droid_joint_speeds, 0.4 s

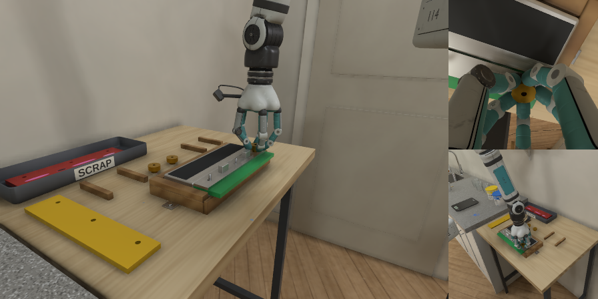R joints 34 45 120 0 15 111, 409 -237 60, 0 0 -100, -81 -58 0, 22, tips 0 -19 145, 16 -11 144, 15 12 145, -11 15 145, -18 0 145. Torso joints 882. Base. Camera 368 396 258, 18 -93 -32, -98 -20 3

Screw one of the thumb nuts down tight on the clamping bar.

[0.00, 0.00, -0.01, -0.01, 0.01, -0.10, 0.94, 0.000, -0.045, 0.026, 0.048, -0.048, 0.040, 0.056, 0.034, 0.039, -0.024, 0.062, 0.043, -0.070, 0.015, 0.043, 0.000, 0.000, 0.000, 0.000]
